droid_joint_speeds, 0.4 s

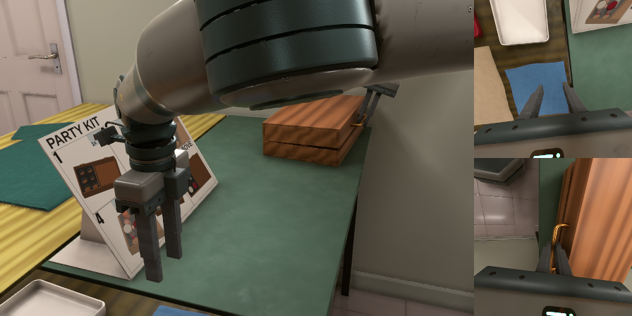R joints 65 97 -98 119 65 -47 -55, 394 -579 90, 27 -2 -96, 96 -5 27, 11. L joints 99 58 -118 104 89 -69 46, 568 393 152, 0 0 -100, 2 -100 0, 50. Torso joints 794. Base. Camera 241 854 558, 37 -84 -39, -92 -39 -3

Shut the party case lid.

[-0.03, -0.02, -0.02, -0.02, -0.04, 0.04, 0.03, 1.00, 0.00, 0.00, 0.00, 0.00, 0.00, 0.00, 0.00, 0.61, 0.000, 0.000, 0.000, 0.000]
